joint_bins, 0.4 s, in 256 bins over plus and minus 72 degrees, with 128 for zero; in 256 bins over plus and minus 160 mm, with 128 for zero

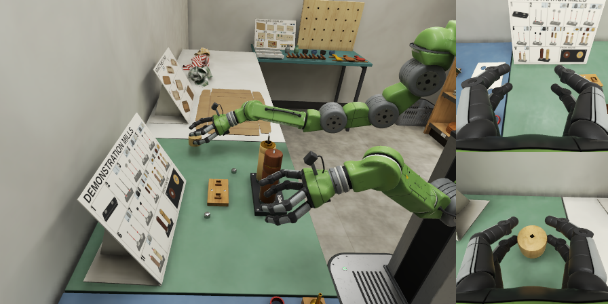R joints 9 34 29 33 34 -38 74, 870 -274 885, 91 7 -41, 8 -100 0, 42, tips 18 -29 147, 18 29 147, -18 32 147, -18 -32 147. L joints 16 -24 86 64 42 -76 93, 660 275 1016, 90 -8 -44, -9 -100 0, 71, tips 18 44 147, 18 -43 147, -18 -43 147, -18 43 147. Torso joints 594. Base. Camera 787 821 1480, -4 -85 -52, -100 2 5

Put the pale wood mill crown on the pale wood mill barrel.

127 104 154 149 147 96 130 86 128 128 128 128 128 128 128 126 127 128 131 127 128 128 128 128 128 128 128 144 128 128 128 128 128 128 128 128 128 128 128 128 128 128 128 128
